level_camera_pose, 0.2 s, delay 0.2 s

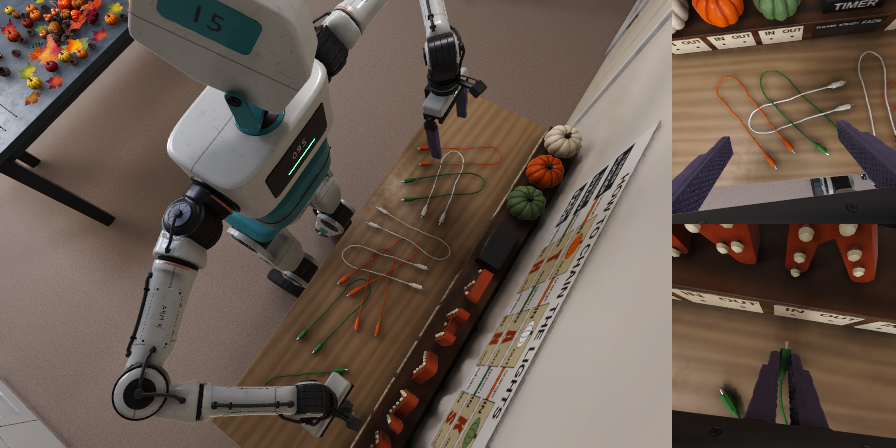R -72 1082 -116, 21 96 -15, -57 -1 -82, 12. L 213 905 550, 22 97 -14, -54 0 -84, 128. Base. Camera 1123, -8 94 32, 100 9 0
R482770221521596485443499418012 L553726387522597486446500416128 B500500500

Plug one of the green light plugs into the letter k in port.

R485771219522597485442500418000
